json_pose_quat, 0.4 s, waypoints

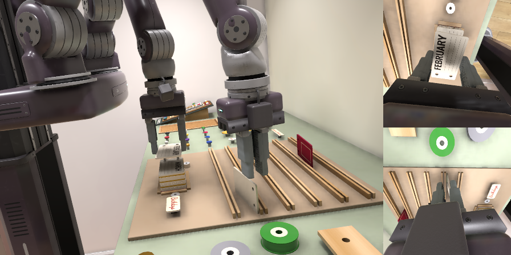R 397 -371 96, 1 0 -100, -99 -17 -1, 14. L 255 -178 98, -2 -2 -100, -100 8 2, 55. Base. Camera 275 -832 292, 5 97 -23, 99 -9 -12
{"right": {"position": [0.397, -0.371, 0.096], "rotation": [0.002, -0.765, 0.644, -0.002], "gripper": 0.014}, "left": {"position": [0.255, -0.178, 0.098], "rotation": [0.012, 0.679, -0.734, 0.000], "gripper": 0.055}, "base": [0.000, 0.000, 0.000]}

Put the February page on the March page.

{"right": {"rotation": [0.002, -0.765, 0.643, -0.002]}, "left": {"position": [0.255, -0.181, 0.087], "rotation": [0.003, 0.698, -0.716, -0.001], "gripper": 0.051}}
